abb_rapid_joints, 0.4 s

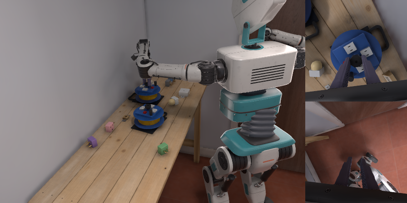R joints 79 64 -61 131 -80 108 127, 329 -259 160, 0 0 -100, -87 -50 0, 25. L joints 86 55 -76 70 84 -100 -43, 536 427 123, 0 0 -100, 85 53 0, 32. Torso joints 318. Base. Camera -960 733 794, 86 -19 -47, -25 -97 -7
T_ROB_R: MoveAbsJ [79.3,64.2,-60.8,130.8,-80.4,108.0,127.1], vmax, fine, tool0;
T_ROB_R: g_MoveTo 24.7;
T_ROB_L: MoveAbsJ [86.0,54.7,-75.6,70.5,83.9,-99.6,-43.2], vmax, fine, tool0;
T_ROB_L: g_MoveTo 32.4;
Set_torso [317.6];
Set_base [0.0,0.0,0.0];

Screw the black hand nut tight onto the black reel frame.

T_ROB_R: MoveAbsJ [79.2,64.3,-60.9,130.8,-80.5,107.9,127.0], vmax, fine, tool0;
T_ROB_L: MoveAbsJ [86.5,54.8,-76.3,70.5,84.3,-99.3,-91.1], vmax, fine, tool0;
T_ROB_L: g_MoveTo 22.8;
